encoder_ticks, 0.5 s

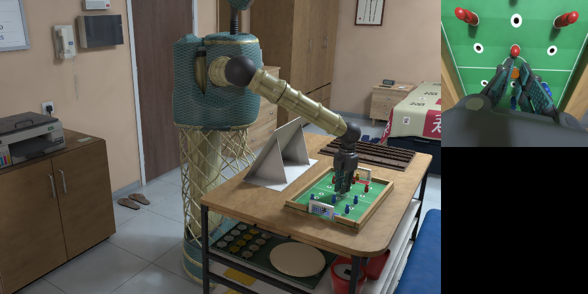R joints 115 60 39 97 100 60 -32, 714 -495 51, -1 0 -100, 87 -49 -1, 15. Torso joints 725. Base. Camera 828 -1996 749, -37 86 -34, 92 39 -1
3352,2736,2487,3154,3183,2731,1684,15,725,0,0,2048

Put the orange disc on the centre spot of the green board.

3347,2734,2486,3153,3182,2725,1685,0,725,0,0,2048
